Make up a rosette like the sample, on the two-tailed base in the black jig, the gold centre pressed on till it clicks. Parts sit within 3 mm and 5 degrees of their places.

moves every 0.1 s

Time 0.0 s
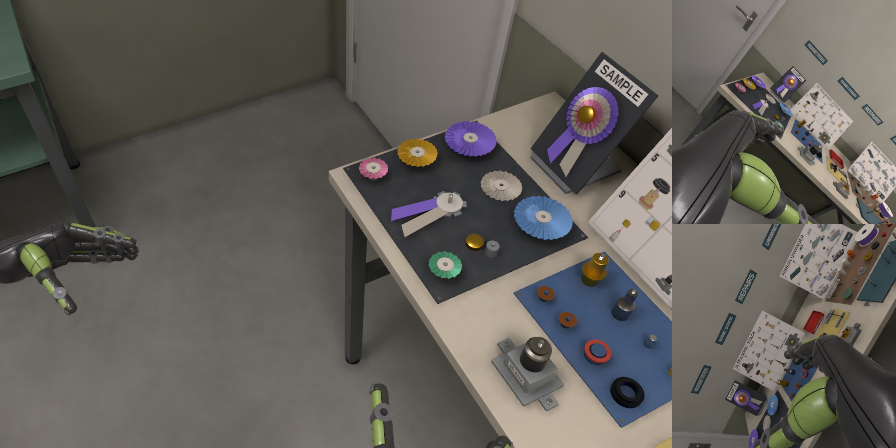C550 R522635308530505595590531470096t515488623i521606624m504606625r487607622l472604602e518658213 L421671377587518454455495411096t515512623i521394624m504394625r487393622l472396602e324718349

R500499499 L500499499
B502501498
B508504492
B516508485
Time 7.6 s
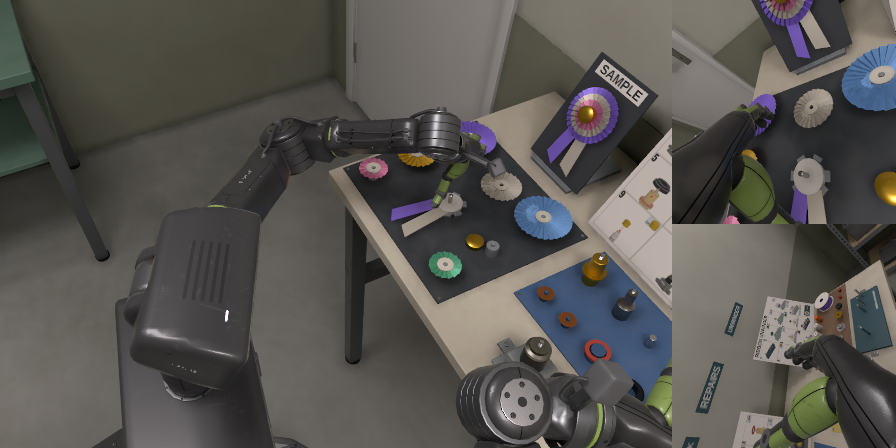C550 R590635315583505555551531420096t515488623i521606624m504606625r487607622l472604602e526658243 L558722465495600503441500419096t514536607i521371609m504373611r487371607l471379588e479701468

Lt501501499i500499498l499497496
L500498504t500493507i500514511m500512510r500511509l501511510
L503498512500501499500t500488510i500513510m500511510
L507499522500502499500i500513510m500512510r500512509l501505505
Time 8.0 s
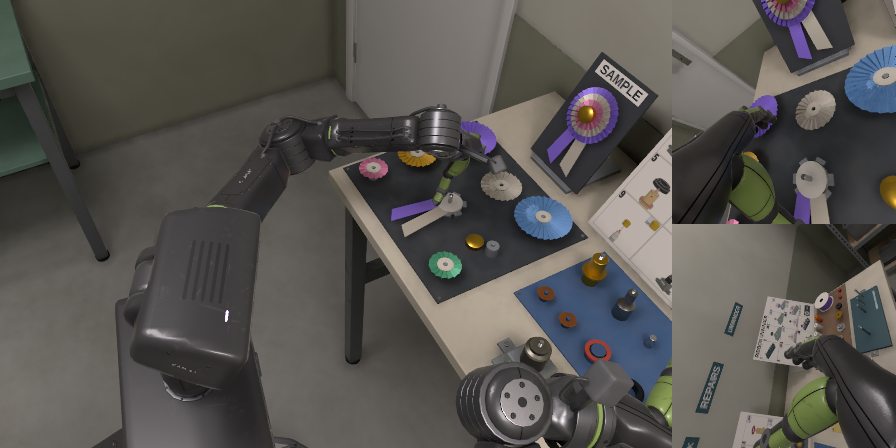C550 R590635315583505555551531420096t515488623i521606624m504606625r487607622l472604602e526658243 L558722466495600503441500419096t515533610i521376613m504376614r487375610l471385594e479701468

L510500531500503500500t500491506i500507505m500506504l500501501
L513499538501504500500t500494503i500505503m500506503r500505503
L514499541501504499500t500496502r500504503
L514499542501504499500t500498501m500501500e506495498
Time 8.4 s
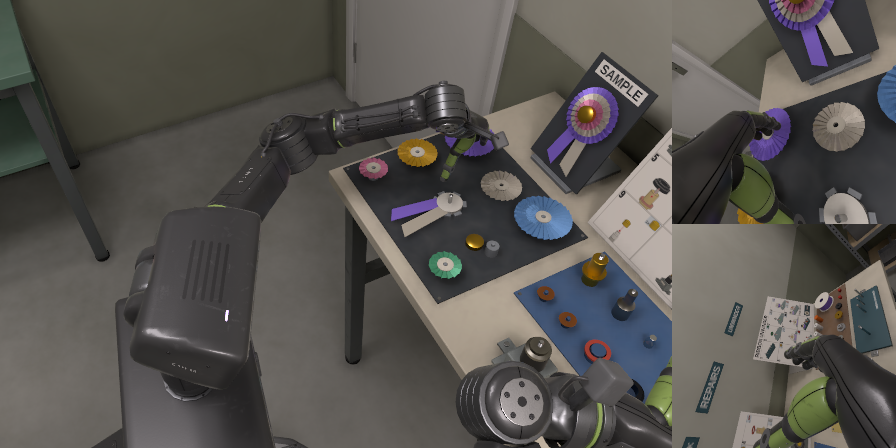C550 R590635315583505555551531420096t515488623i521606624m504606625r487607622l472604602e526658243 L563722481495600504437500423096t515521618i521387621m504386621r487385616l472389598e479700468

L514500543501503499500t500498501i500505502m500504502r500501501e510494496
L513501540501502499500t500505497i500499500m500500501e512493495
L513503536501502499500t500500499i500501500m500499500e514494493
L510503529t500498501i500498499m500499500
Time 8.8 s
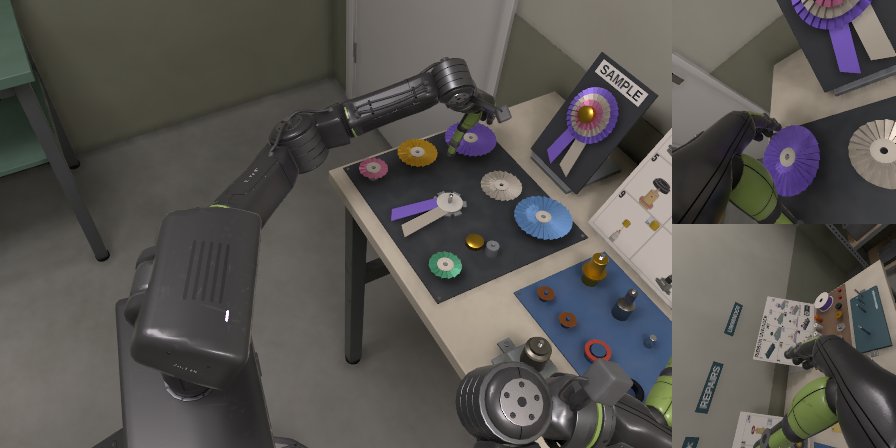C550 R590635315583505555551531420096t515488623i521606624m504606625r487607622l472604602e526658243 L570724501496600504433500426096t515522617i521389621m504387622r487387618l472389598e485697465

L507501520i500499499
L504500511
L501499504
hold
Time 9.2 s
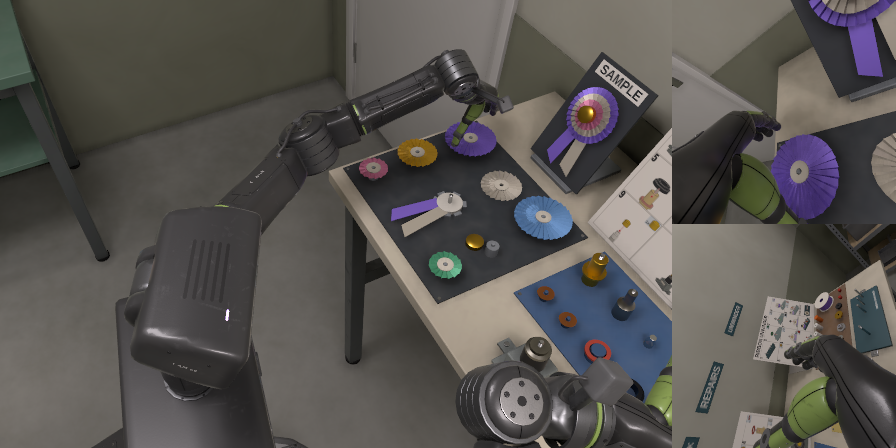C550 R590635315583505555551531420096t515488623i521606624m504606625r487607622l472604602e526658243 L573725507496600504433501426096t515519620i521388620m504387622r487387618l472389598e488696463

hold
L499506501
L499513503
L499515503
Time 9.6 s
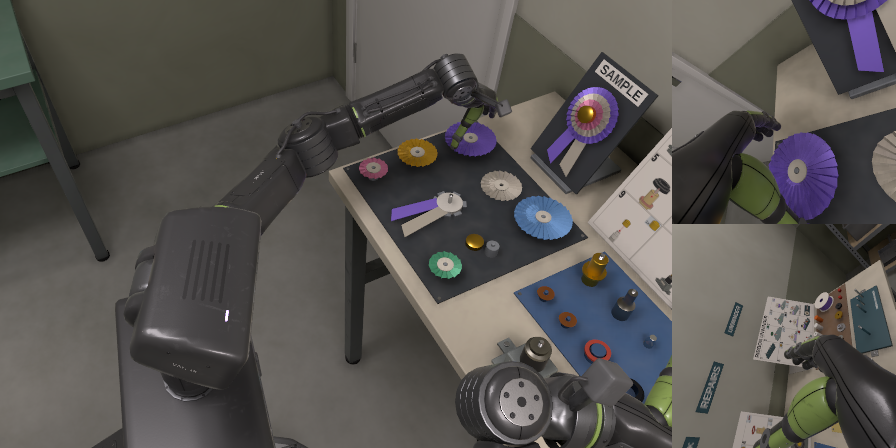C550 R590635315583505555551531420096t515488623i521606624m504606625r487607622l472604602e526658243 L572727508496600505433501426096t515518620i521388620m504387622r487387618l472389598e488698464

L499512501
L499509499
L499506499
hold
